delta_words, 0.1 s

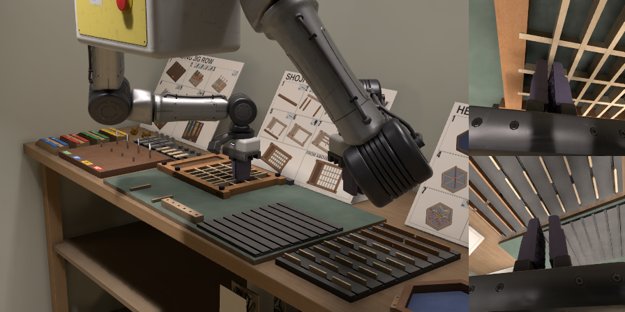R 230 425 1296, 0 100 1, -93 0 -36, 9. L 16 539 1745, 0 100 0, -60 0 80, 4. Base. Camera 581, 0 27 96, 100 1 0

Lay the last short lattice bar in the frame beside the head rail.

R open 1 L right 1 away 1 tipaway 0 open 15 B500500500
